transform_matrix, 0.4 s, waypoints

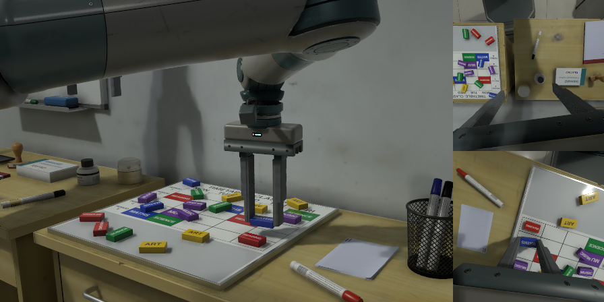R 581 -403 797, 0 0 -100, -1 100 0, 44. L 724 107 992, 0 0 -100, 0 100 0, 128. Base. Camera -201 -762 1107, 86 47 -22, 48 -88 -3
right matrix: -1.000 -0.008 -0.003 0.581 -0.008 1.000 -0.002 -0.403 0.003 -0.002 -1.000 0.797; gripper: 0.044
left matrix: -1.000 -0.001 -0.003 0.724 -0.001 1.000 0.002 0.107 0.003 0.002 -1.000 0.992; gripper: 0.128
base: 0.000 0.000 0.000

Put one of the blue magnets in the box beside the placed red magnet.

right matrix: -0.989 0.148 0.000 0.585 0.148 0.989 -0.008 -0.405 -0.001 -0.008 -1.000 0.794; gripper: 0.040
left matrix: -1.000 -0.001 -0.003 0.724 -0.001 1.000 0.002 0.107 0.003 0.002 -1.000 0.993
